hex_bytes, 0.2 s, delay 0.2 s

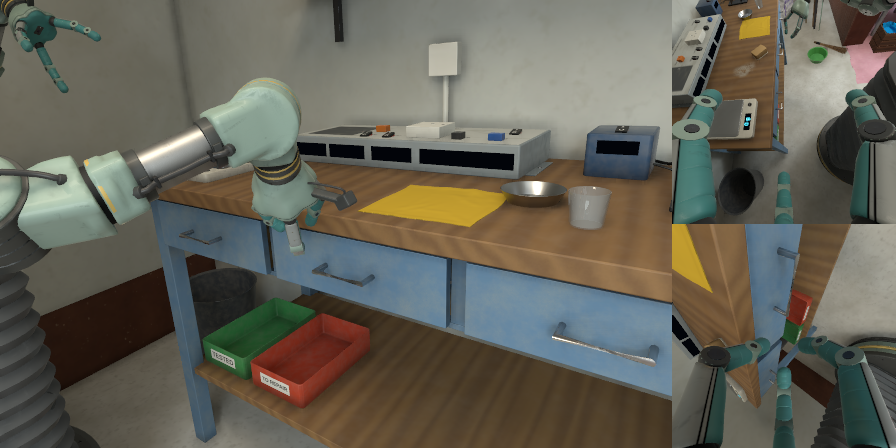R -76 230 679, 3 78 63, -80 40 -46, 38, tips 0 -27 147, 23 13 147, -23 13 147. L -588 -61 1067, 66 65 -38, -29 -25 -92, 142, tips 0 82 147, 71 -41 147, -71 -41 147. Camera 380, -2 32 95, 100 6 0

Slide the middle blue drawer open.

84C7E785E88B88F9BCBBA800800800800800800800800800800800800800800800000800800800800800800800800800
